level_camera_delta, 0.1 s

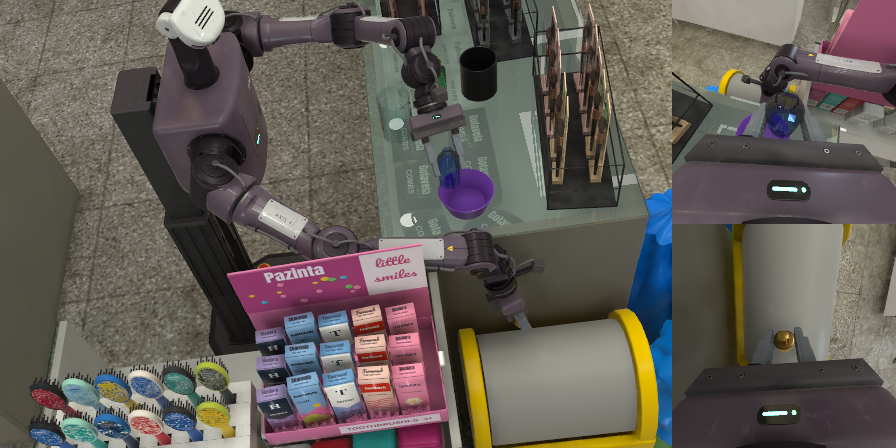R 144 1655 885, 32 92 -20, 17 -27 -95, 28. L 13 1314 1073, 18 64 -75, -97 -1 -25, 44. Camera 2503, -14 80 58, 99 17 0

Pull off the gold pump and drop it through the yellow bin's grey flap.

R497510500501503499472 L500500500500500500490
